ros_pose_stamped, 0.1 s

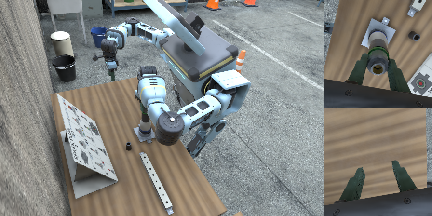R 410 -339 166, 0 -1 -100, -1 -100 1, 52. L 334 41 205, 0 0 -100, 98 22 0, 37. Base. Camera 669 788 954, -37 -64 -67, -90 43 8
right_pose: {position: {x: 0.4105, y: -0.3389, z: 0.1663}, orientation: {x: 1.000, y: -0.007, z: -0.001, w: 0.005}}
right_gripper: {position: 0.0522}
left_pose: {position: {x: 0.3340, y: 0.0407, z: 0.2049}, orientation: {x: 0.625, y: 0.780, z: 0.001, w: 0.002}}
left_gripper: {position: 0.0368}
base: {forward: 0.0000, left: 0.0000, turn_left: 0.000}

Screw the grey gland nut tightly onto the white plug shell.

right_pose: {position: {x: 0.4103, y: -0.3390, z: 0.1661}, orientation: {x: 1.000, y: -0.007, z: -0.001, w: 0.005}}
left_pose: {position: {x: 0.3349, y: 0.0407, z: 0.2050}, orientation: {x: 0.694, y: 0.720, z: 0.004, w: 0.000}}
left_gripper: {position: 0.0272}
base: {forward: 0.0001, left: -0.0001, turn_left: 0.000}
